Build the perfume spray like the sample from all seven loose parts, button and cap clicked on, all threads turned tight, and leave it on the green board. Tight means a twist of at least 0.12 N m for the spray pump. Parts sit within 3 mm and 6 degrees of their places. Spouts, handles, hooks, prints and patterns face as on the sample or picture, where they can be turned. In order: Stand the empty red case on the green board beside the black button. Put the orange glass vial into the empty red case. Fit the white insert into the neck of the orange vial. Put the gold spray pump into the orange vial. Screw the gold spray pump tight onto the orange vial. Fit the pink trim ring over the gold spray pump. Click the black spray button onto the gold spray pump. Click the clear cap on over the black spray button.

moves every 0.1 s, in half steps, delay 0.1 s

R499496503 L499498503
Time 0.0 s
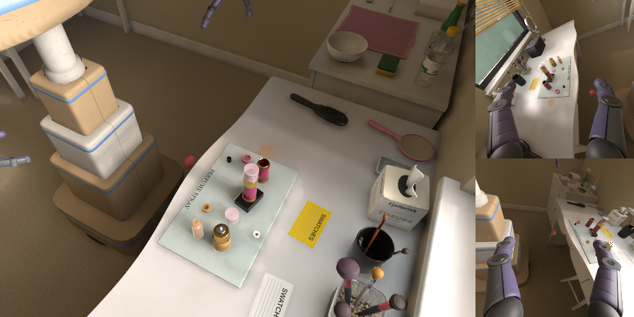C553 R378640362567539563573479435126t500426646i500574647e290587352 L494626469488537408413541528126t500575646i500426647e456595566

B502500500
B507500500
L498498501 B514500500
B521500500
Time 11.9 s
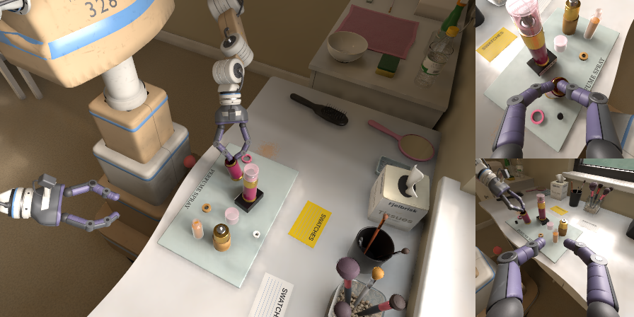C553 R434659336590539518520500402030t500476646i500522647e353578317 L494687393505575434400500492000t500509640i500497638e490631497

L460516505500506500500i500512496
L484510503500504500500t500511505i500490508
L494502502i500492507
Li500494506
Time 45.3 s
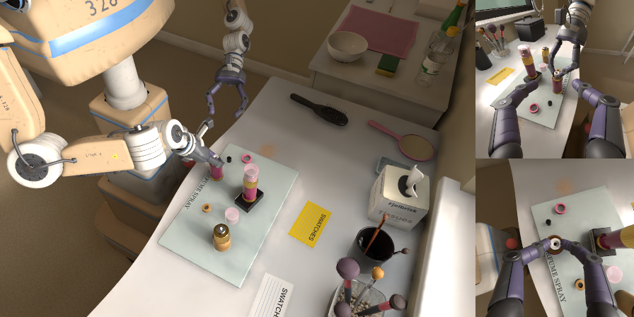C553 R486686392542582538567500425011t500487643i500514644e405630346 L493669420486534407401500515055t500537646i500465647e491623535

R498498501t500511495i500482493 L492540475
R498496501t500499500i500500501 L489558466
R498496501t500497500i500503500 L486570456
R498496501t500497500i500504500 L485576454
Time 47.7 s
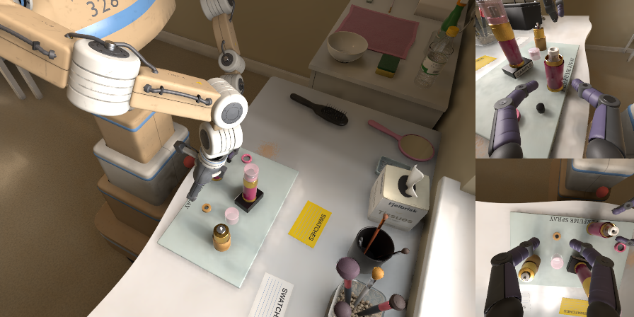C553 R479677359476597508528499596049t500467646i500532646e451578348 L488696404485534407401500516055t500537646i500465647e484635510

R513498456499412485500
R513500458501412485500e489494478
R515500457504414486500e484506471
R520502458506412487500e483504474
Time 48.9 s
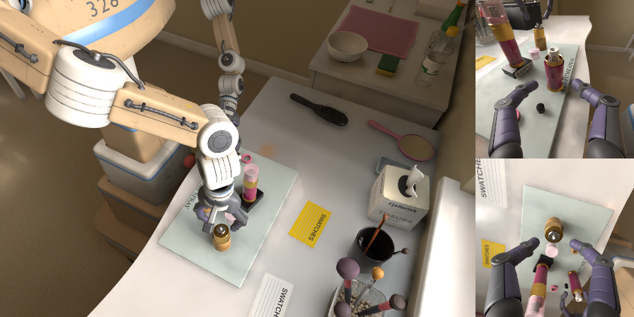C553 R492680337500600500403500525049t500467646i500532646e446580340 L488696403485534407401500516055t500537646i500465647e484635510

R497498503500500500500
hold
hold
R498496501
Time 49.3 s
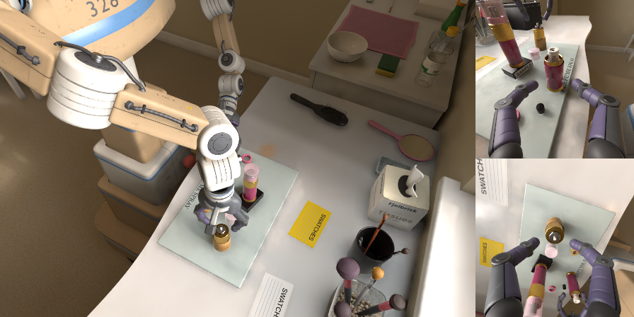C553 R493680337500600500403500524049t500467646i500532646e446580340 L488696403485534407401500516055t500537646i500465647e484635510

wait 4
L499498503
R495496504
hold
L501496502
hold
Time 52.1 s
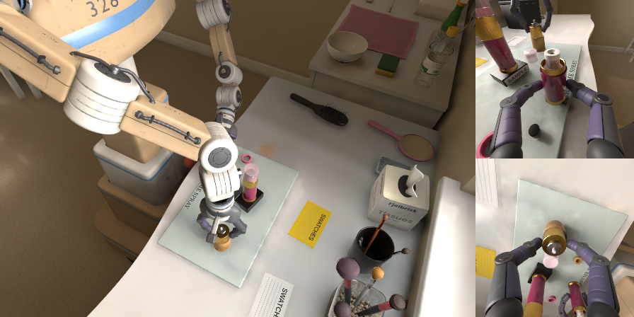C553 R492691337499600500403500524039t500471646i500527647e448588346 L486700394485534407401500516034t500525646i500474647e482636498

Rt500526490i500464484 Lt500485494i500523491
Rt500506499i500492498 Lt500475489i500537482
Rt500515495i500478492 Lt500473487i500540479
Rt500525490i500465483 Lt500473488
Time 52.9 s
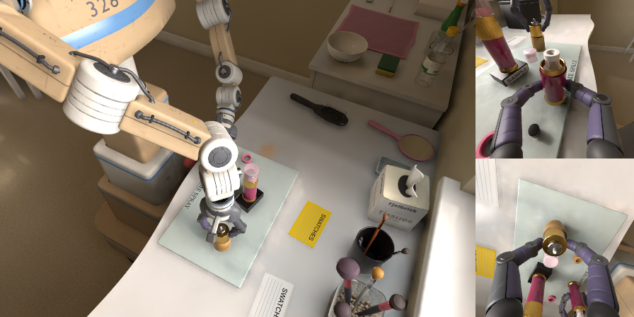C553 R493689337500600500403500524031t500476645i500523646e447586344 L486700394485534407401500516030t500523645i500476646e482636498

R497444503
R495438504
R495440510
R494450538
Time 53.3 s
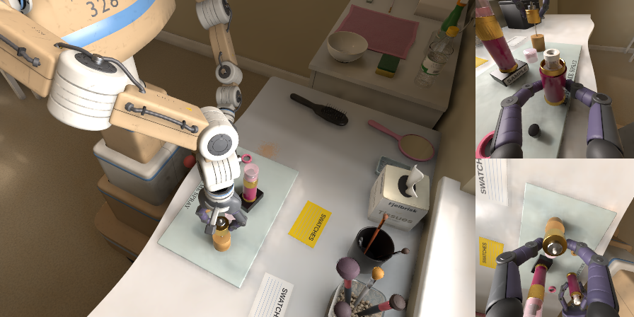C553 R492678337500600500403500524031t500476645i500523646e446577339 L486700394485534407401500516030t500523645i500476646e482636498

R490458571
R486466593
R486468604
R485474608
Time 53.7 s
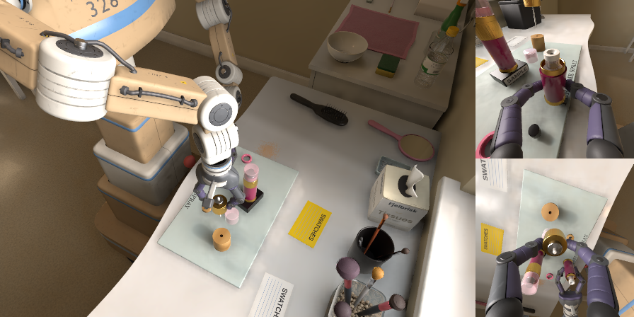C553 R491670352500600499403500524031t500476645i500523646e446572339 L486700394485534407401500516030t500522645i500476646e482636498

R486476610
R487478607
R488480609502500499500
R487484607
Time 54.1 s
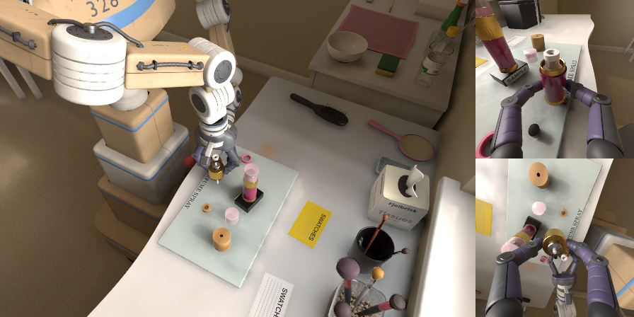C553 R488666374500600499403500524031t500476645i500523646e451571347 L486700394485534407401500516030t500523645i500476646e482636498

R487490595e527494556 L498496501
R489498569e519492546
R492504539
R495504516
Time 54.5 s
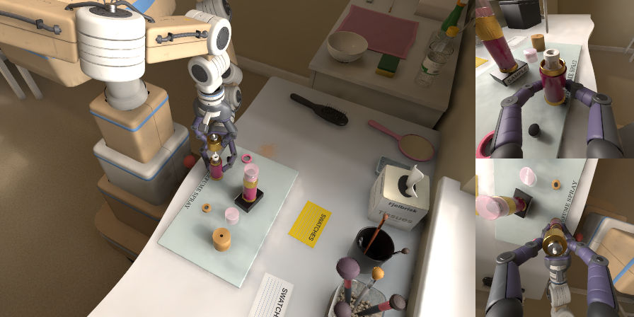C553 R487665391500600500403500525031t500476645i500523646e455571356 L486700394485534407401500516030t500522645i500476646e482636498

hold
hold
R497498499
hold
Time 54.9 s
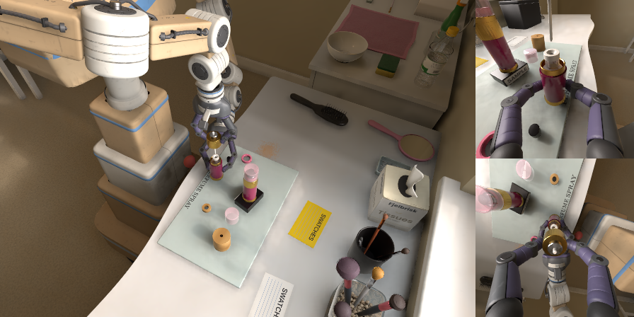C553 R486666392500600500403500524031t500476645i500523646e455571356 L486700394485534407401500516030t500522645i500476646e482636498

hold
hold
hold
R499498498
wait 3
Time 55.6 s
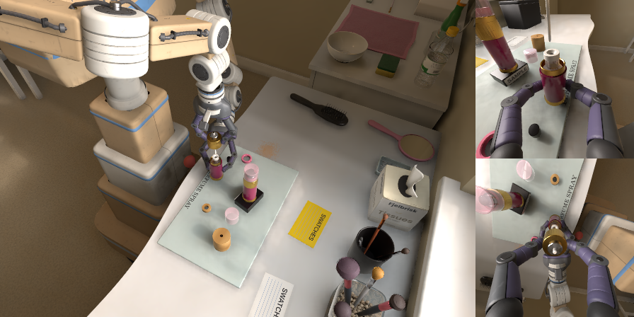C553 R487666392500600500403500524031t500476645i500523646e455571356 L486700394485534407401500516030t500522645i500476646e482636498

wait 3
R498504501
R498510501499500503500
R496520501
R496528501
R496540501
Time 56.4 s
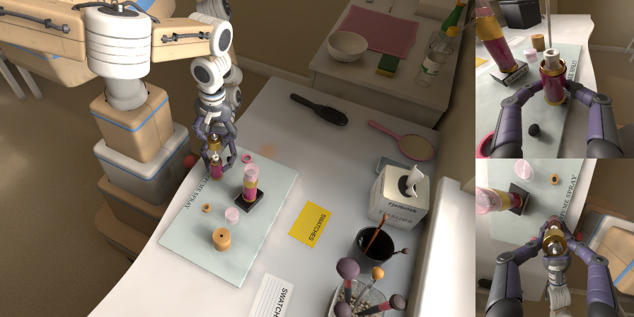C553 R487669392499600500403499524031t500476645i500523646e456574358 L486700394485534407401500516030t500522645i500476646e482636498

R498548501
R498550501
R498542501
R498530501
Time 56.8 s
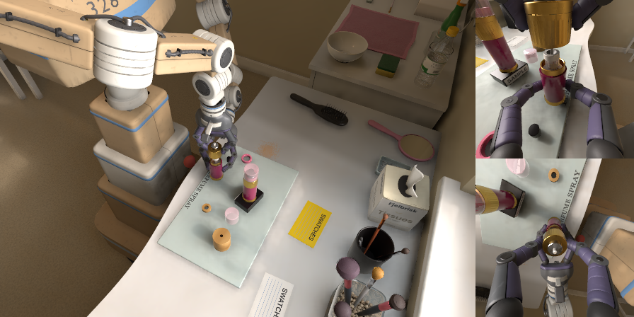C553 R487679392498600500403499524031t500476645i500523646e456581361 L486700394485534407401500516030t500522645i500476646e482636498

R497518499
R496512499
R496510499
hold
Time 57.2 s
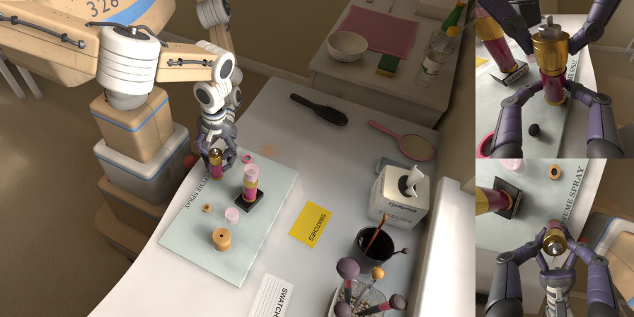C553 R487684392499600500403499524031t500476645i500523646e456583361 L486700394485534407401500516030t500522645i500476646e482636498

R498500501
hold
Rt500526489i500461480
R497498499500504500500
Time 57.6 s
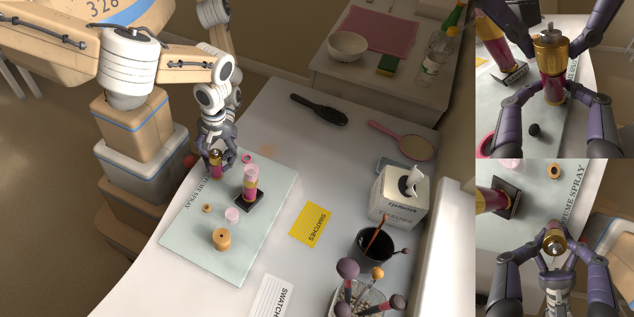C553 R487684392499600500403499524031t500476645i500523646e456584362 L486700394485534407401500516030t500522645i500476646e482636498

R497498499500522500500
R497498499499548498500
R497500499499578498500
R497500499500600500500
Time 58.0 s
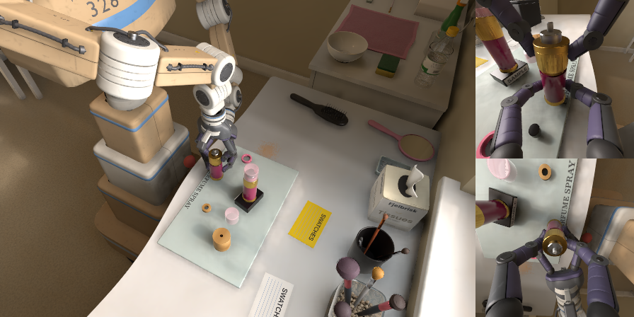C553 R487684392499600500415499553031t500476645i500523646e455586360 L487700394485534407401500516030t500522645i500476646e482636498

R496500501500614500500
R497500499500618500500
R497498499500616500500
R496498499500616500500e495514497
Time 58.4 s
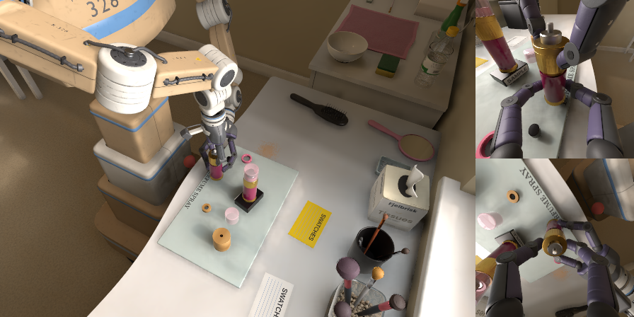C553 R487684392499600501480499598031t500476645i500523646e453592359 L486700394485534407401500516030t500522645i500476646e482636498

R496500499500616500500
R497500499500618500500e500502500
R496500501500616500500e503496501
R496498501500616500500
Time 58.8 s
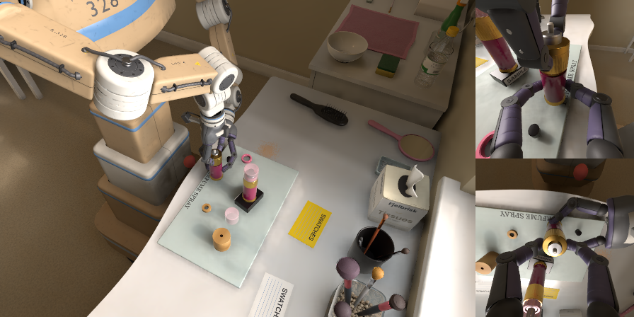C553 R487684392500600501558499581031t500476645i500523646e452592358 L486700394485534407401500516030t500523645i500476646e482636498

R496498501500616500500e501502502
R496500499500610500500e503496503
R498498501500592500500
R496498501500568500500t500520493i500469487e501502502
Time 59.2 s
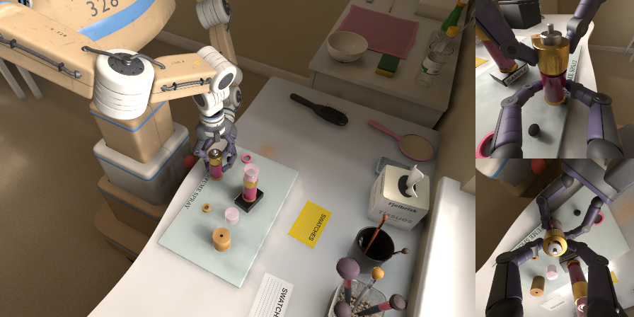C553 R487684392501600501598499519031t500476645i500523646e452593358 L486700394485534407401500516030t500523645i500476646e482635498

R496498501500538500500t500507498i500489497
Rt500499500i500501500
R498498501500502500500t500497500i500503500
Rt500495500i500504500
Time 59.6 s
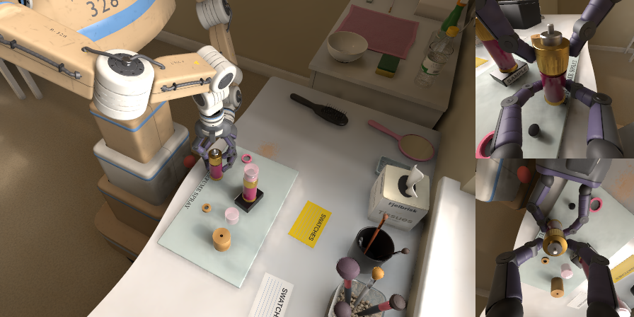C553 R487684392501600501600499502036t500474645i500526646e452593358 L486700394485534407401500516030t500523645i500476646e482636498

Rt500493500i500506500
Rt500495501i500506501
hold
Ri500502500
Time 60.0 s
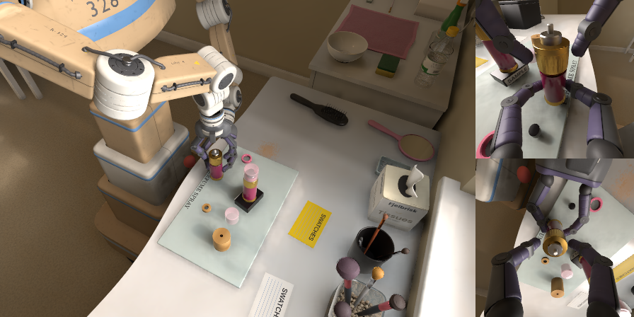C553 R487685392501600501600499502048t500468646i500532647e452593358 L486700394485534407401500516030t500523645i500476646e482636498

hold
R497496499500496500500
R497496499500476500500
R498496501498452501500
R498496501498420501500
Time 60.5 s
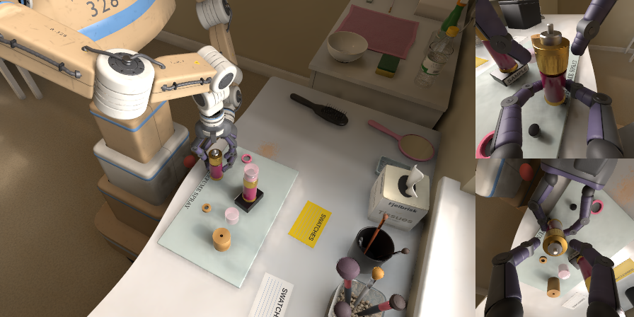C553 R486684392500600500598500519048t500468646i500532646e452592358 L486700394485534407401500516030t500523645i500476646e482636498

R498496501498396501500
R496496501500384500500
R498496501500380500500e511470509
R497498499500380500500
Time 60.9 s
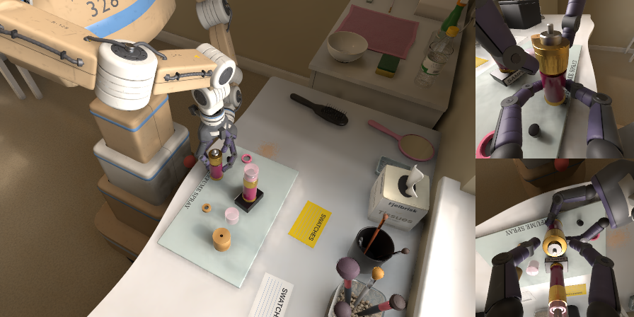C553 R487684392500600500557500582048t500468646i500532646e454587360 L486700394485534407401500516030t500523645i500476646e482636498

R497498499500380500500
R498498501500380500500
R498496501500380500500e513466519
R497496499500380500500e508478512
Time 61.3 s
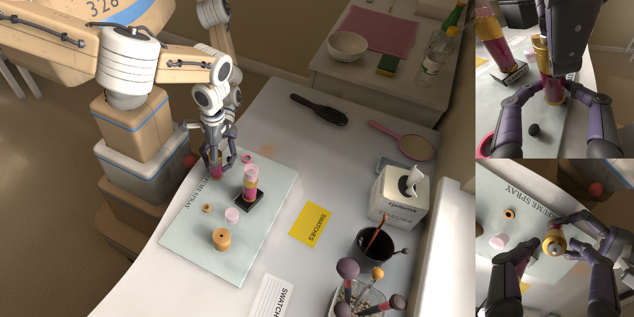C553 R487684392500600500476500597048t500468646i500532646e456581362 L486700394485534407401500516030t500523645i500476646e482636498

R498496501500380500500e501492504
R496498501500380500500
R496498499500380500500e501496504
R497496499500382500500e500502500
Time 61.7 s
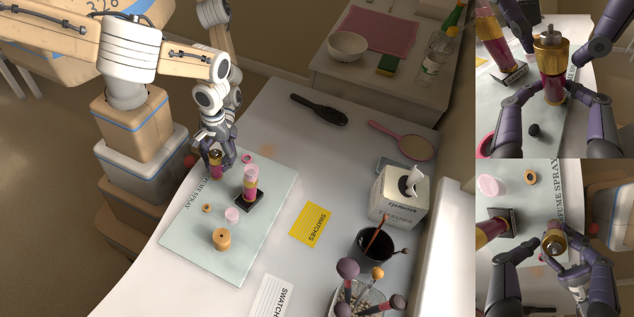C553 R487684392500600500411500545048t500468646i500532646e457579363 L486700394485534407401500516030t500523645i500476646e482636498

R498498501500382500500e497506499
R498498501500380500500e497506499
R498498501500380500500e498500501
R497498499500380500500e501502502
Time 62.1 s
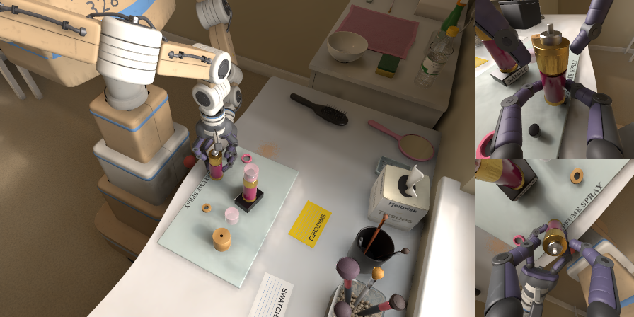C553 R487684392500600500406500465048t500468646i500532646e457580363 L486700394485534407401500516030t500523645i500476646e482636498

R496496499500378500500e500500500
R496496499500382500500e500502500
R498496501502380499500e500500500
R498498501502378499500e500500500
